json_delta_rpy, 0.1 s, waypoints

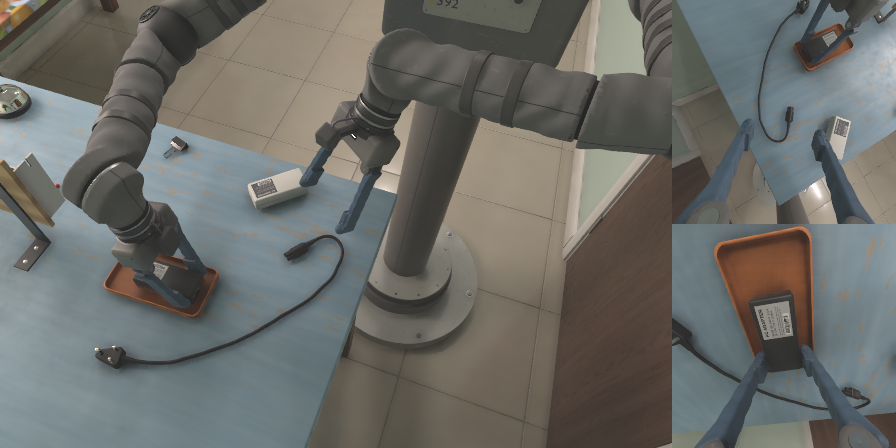R 584 -352 31, 1 25 -97, -100 1 -1, 47. L 431 -151 155, 29 -29 -91, -63 -77 4, 90. Camera 883 -18 795, -54 -14 -83, -29 96 3

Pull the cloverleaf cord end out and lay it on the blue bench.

{"right": {"position": {"x": 0.5, "y": -0.3, "z": 0.6}, "rotation": {"roll": -0.2, "pitch": -0.1, "yaw": 0.0}, "grip": 0.45}, "left": {"position": {"x": 0.7, "y": 0.5, "z": 0.1}, "rotation": {"roll": 0.0, "pitch": 0.1, "yaw": 0.0}}}
